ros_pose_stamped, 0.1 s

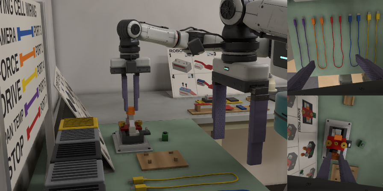R 560 -250 139, 0 0 -100, -100 -9 0, 23. L 373 240 181, 0 0 -100, 17 -99 0, 128. Base. Camera 596 852 420, -7 -97 -21, -100 8 -2
right_pose: {position: {x: 0.5596, y: -0.2497, z: 0.1393}, orientation: {x: 0.737, y: -0.676, z: 0.000, w: 0.001}}
right_gripper: {position: 0.0225}
left_pose: {position: {x: 0.3733, y: 0.2401, z: 0.1808}, orientation: {x: 0.996, y: 0.085, z: 0.001, w: 0.001}}
left_gripper: {position: 0.1280}
base: {forward: 0.0000, left: 0.0000, turn_left: 0.000}

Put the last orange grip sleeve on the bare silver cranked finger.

right_pose: {position: {x: 0.5595, y: -0.2496, z: 0.1333}, orientation: {x: 0.737, y: -0.676, z: 0.000, w: 0.001}}
right_gripper: {position: 0.0105}
